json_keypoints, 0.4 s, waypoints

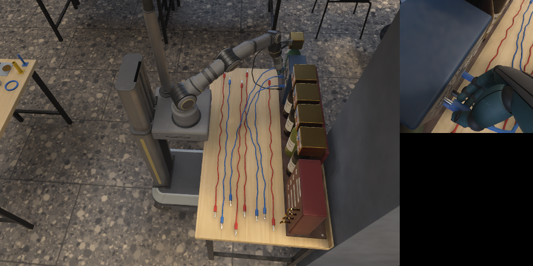R 550 340 205, 33 44 -83, -1 -88 -47, 13, tips 11 26 104, 18 51 105, 4 51 105. Base. Camera 271 -875 1476, -9 52 -85, 100 8 -5
{"arm": {"points": [510.1, 286.9, 304.8, 550.4, 354.1, 212.4, 550.2, 325.2, 197.1], "thumb": [11.2, 25.9, 104.5], "index": [18.0, 51.2, 105.0], "middle": [3.7, 51.4, 104.9]}, "base": [0.0, 0.0, 0.000]}

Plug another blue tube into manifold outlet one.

{"arm": {"points": [448.0, 303.6, 277.3, 534.1, 359.8, 212.3, 533.8, 324.1, 193.5], "thumb": [12.7, 21.7, 104.5], "index": [17.9, 56.0, 105.0], "middle": [3.6, 56.0, 104.8]}, "base": [-0.1, 0.0, 0.000]}
